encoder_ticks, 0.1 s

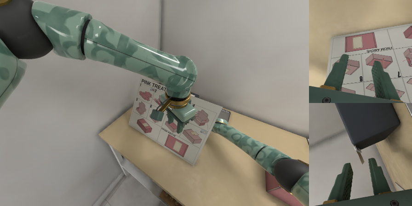R joints 53 31 -63 57 18 21 -53, 709 -198 859, 85 53 -9, -17 10 -98, 28. L joints 127 1 -114 97 136 -73 49, 422 -59 1015, 5 -8 -100, 82 57 0, 40. Torso joints 304. Base. Head 3 41. Camera 163 4 1347, 75 4 -66, 5 -100 0
2648,2406,1336,2694,2252,2286,1443,28,3498,2065,754,3149,3594,1220,2609,40,304,0,0,2048,2082,2518

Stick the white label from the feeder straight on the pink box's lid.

2677,2373,1313,2634,2241,2307,1456,22,3498,2065,754,3149,3594,1220,2609,40,304,0,0,2048,2081,2518
